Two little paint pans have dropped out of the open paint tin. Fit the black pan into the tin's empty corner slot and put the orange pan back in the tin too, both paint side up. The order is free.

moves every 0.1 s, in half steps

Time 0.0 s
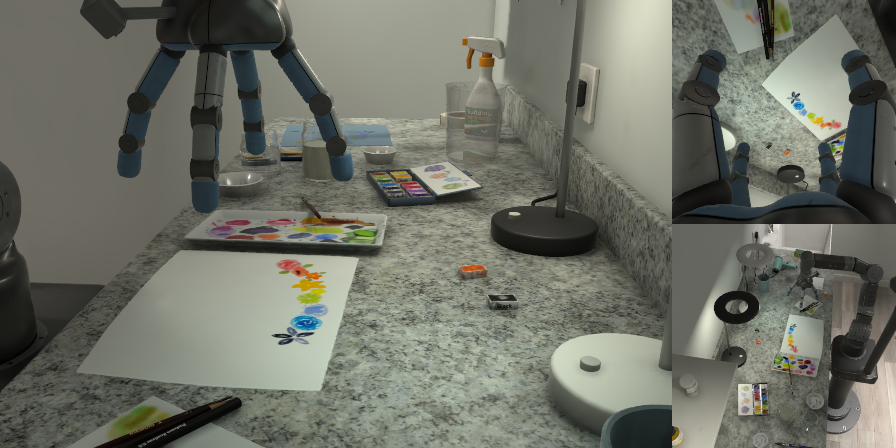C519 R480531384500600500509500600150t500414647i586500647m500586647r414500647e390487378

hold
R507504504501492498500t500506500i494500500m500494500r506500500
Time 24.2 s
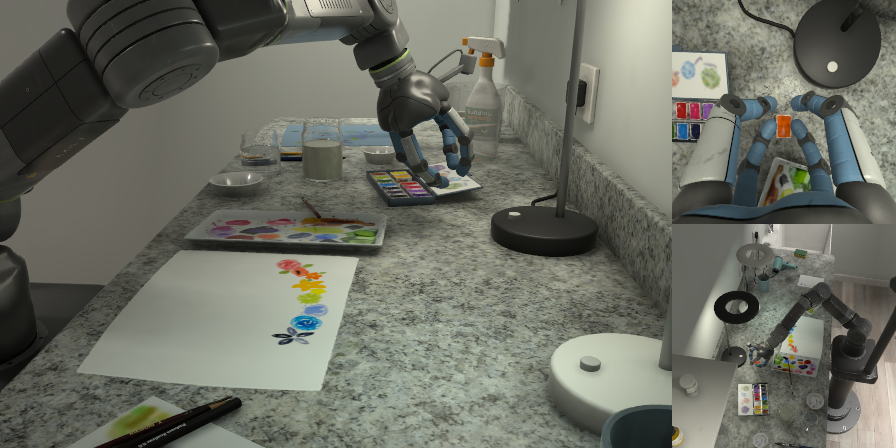C519 R539559488549587509453535419028t500478647i522500647m500522647r478500646e459508403

R484500649501504498500
R484500649r502502500
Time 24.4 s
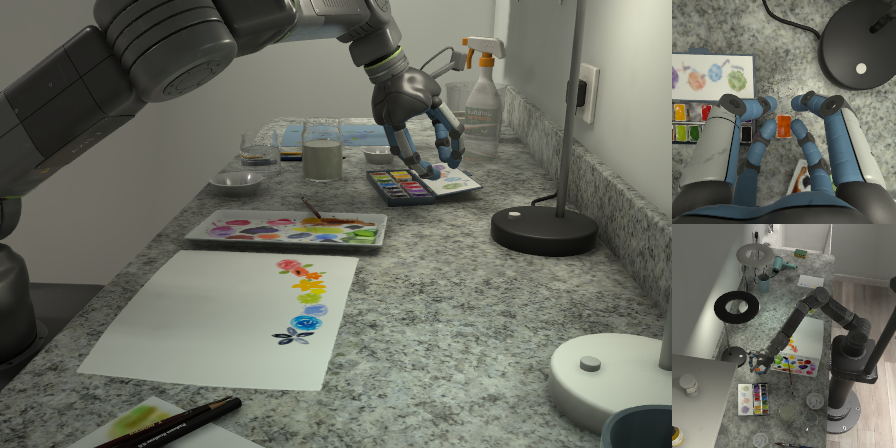C519 R538559500549587509452535419028t500478647i522500647m500522647r478500646e462508412

R484500649e525520631
R484504647500502500500e520528632
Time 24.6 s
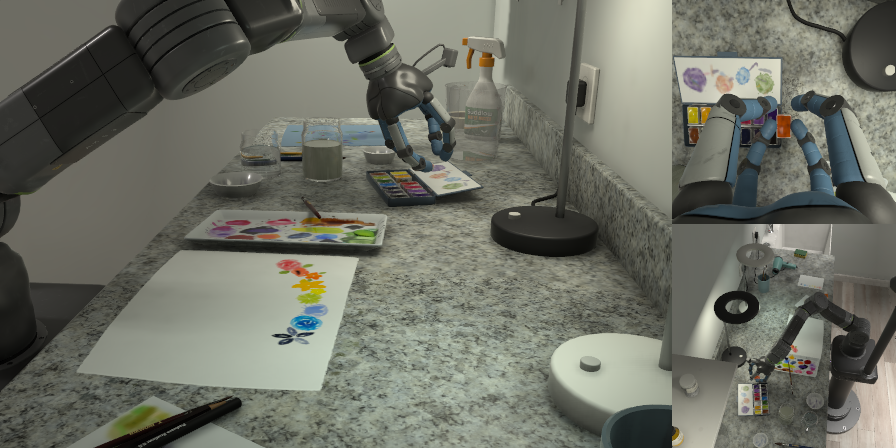C519 R537559511549587509452535420028t500478647i522500647m500522647r477500647e464509421

R484510642500502500500r503502499e514534633
R485520631
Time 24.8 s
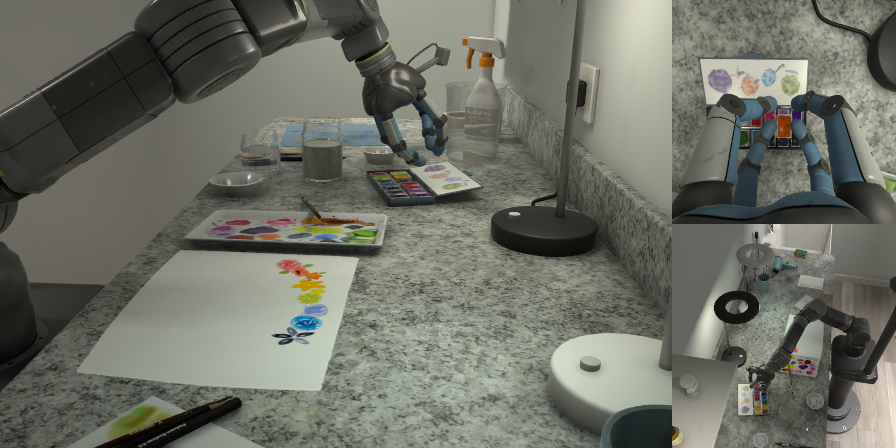C519 R535560522549587508451535420028t500478647i522500647m500522647r477500647e465511431

R488526614
R490530589
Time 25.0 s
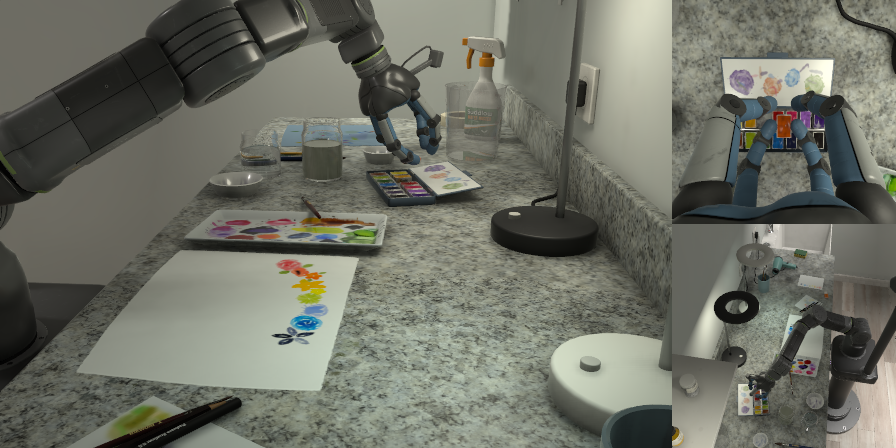C519 R535562530549587508451535420028t500478647i522500647m500522647r477500647e466514440

R494528565500502500500
R496518540m498498499
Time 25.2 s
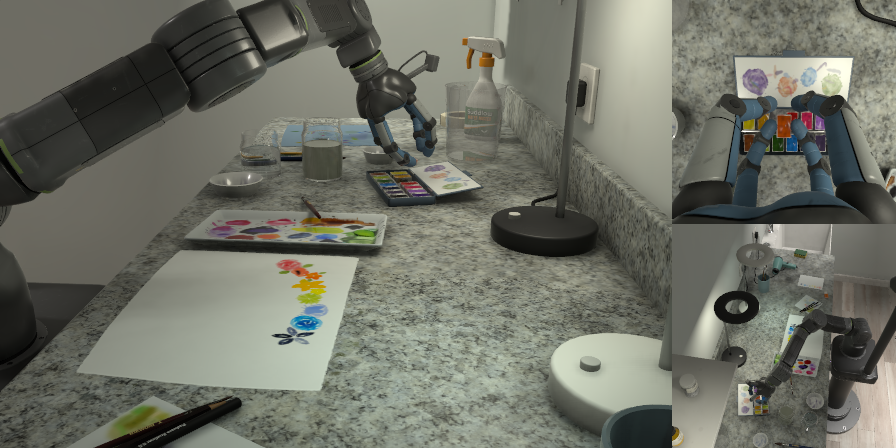C519 R534564535549587508451535420028t500478647i522500647m500522647r477500647e465516446

R499510521r503502498
hold
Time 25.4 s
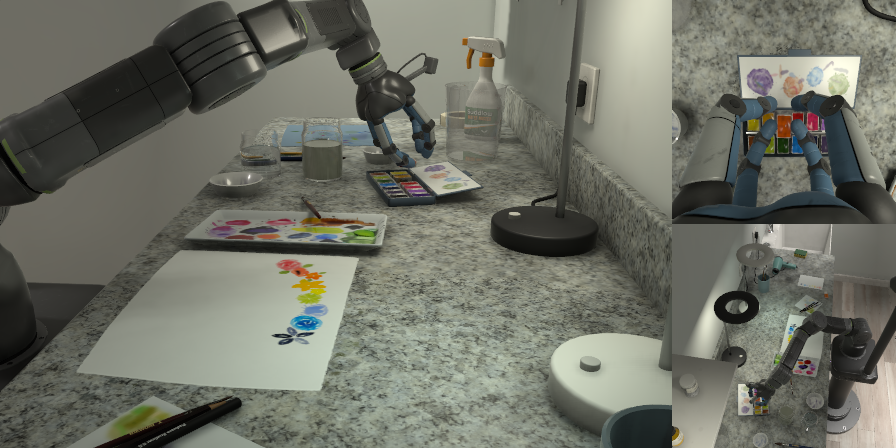C519 R534565537549587508450535421029t500478647i522500647m500523647r478500646e465517449

hold
hold
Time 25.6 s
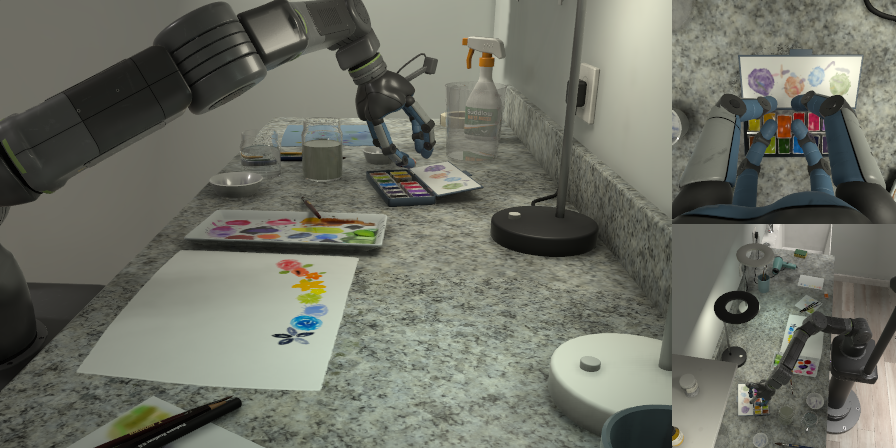C519 R534565537549587508450535421029t500478647i522500647m500523647r478500646e465517449

R500500500501500498500
R500506500499498494500
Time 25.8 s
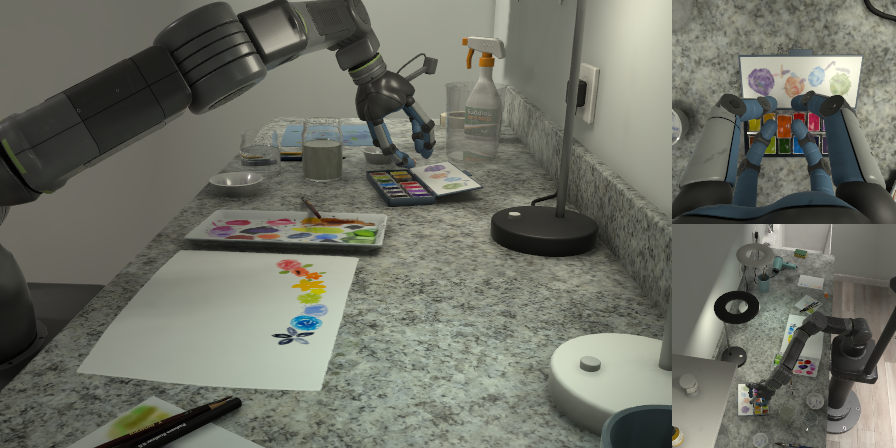C519 R534565537549587508450535421029t500478647i522500647m500523647r478500646e465517449

R498512499498498492500m497497499
R498520499498498492500r502502500
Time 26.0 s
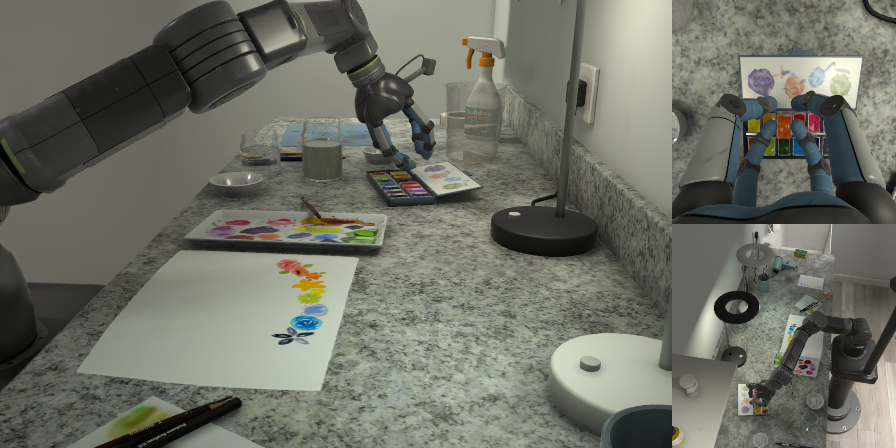C519 R534566537551586508452536420029t500478647i522500647m500523647r478500646e465517448

R498524499497498493500
R500524500m498497499
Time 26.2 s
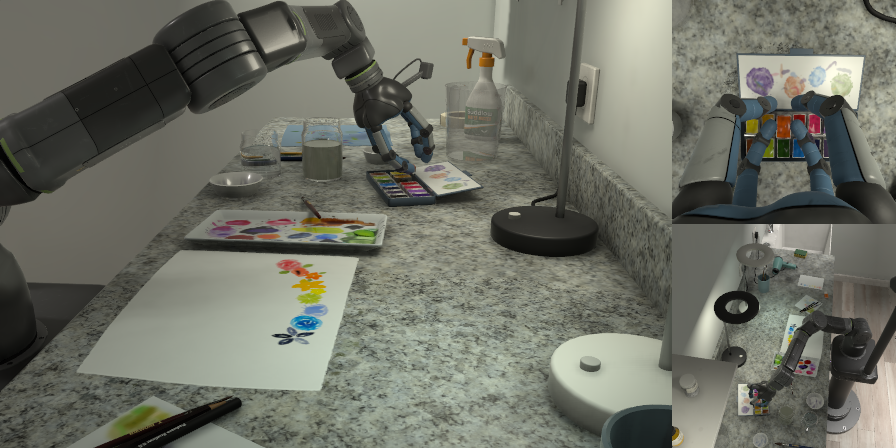C519 R534567537553585508452537420029t500478647i522500647m499523647r477500647e465517448

R500524500
R500518500
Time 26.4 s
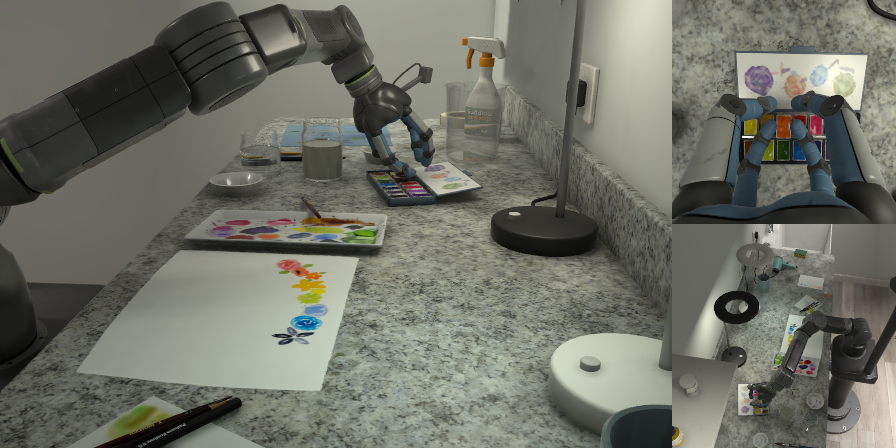C519 R534569537553584507453536420029t500478647i522500647m500523647r477500647e465517448

R500514500
R500510500r504503499
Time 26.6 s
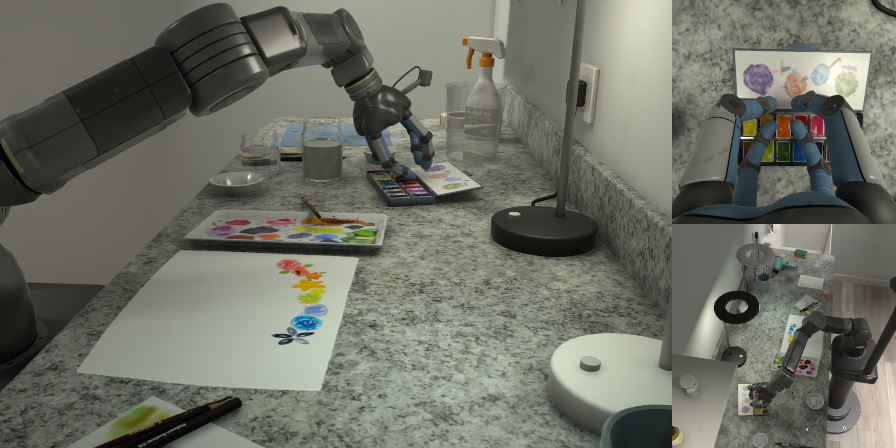C519 R534570537553584507453536420029t500478647i522500647m500523647r477500647e466518448

hold
hold
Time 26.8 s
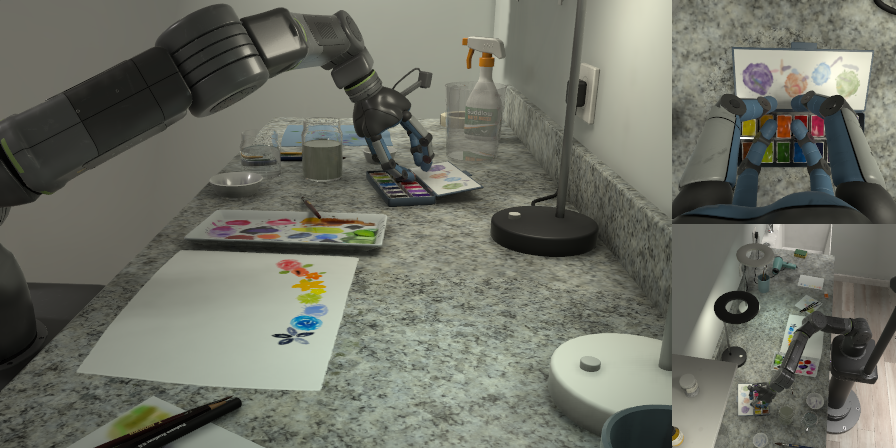C519 R534571537553584507453536419029t500478647i522500647m500523647r478500647e466518448

R502500501t500498500i502500500m499498499r501502498
R503498499m499499499
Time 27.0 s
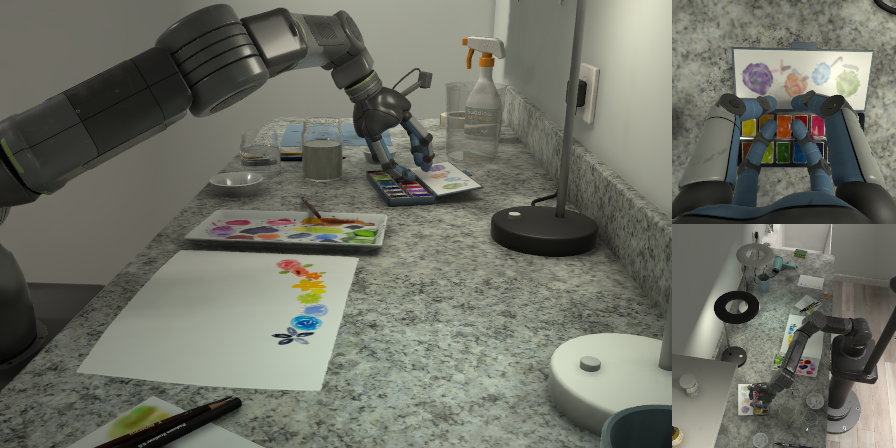C519 R534571537553584507453536420030t500477647i523500647m500523647r477500646e466518448

R504498500t500498500i502500500m498500499r500502498
Rt500497500i503500500m498502499r498502499
